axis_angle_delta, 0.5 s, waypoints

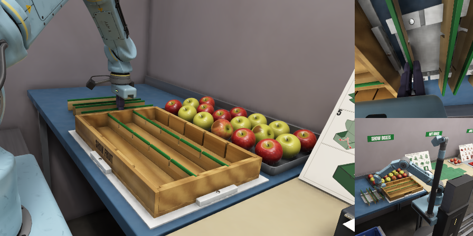R 479 440 40, 0 0 -100, 1 100 0, 4. Base. Camera 106 -357 299, 58 75 -30, 80 -59 8

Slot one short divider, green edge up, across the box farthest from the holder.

position: 0.0 -0.6 5.8; gripper: 0.0
base: 0.0 0.0 0.0
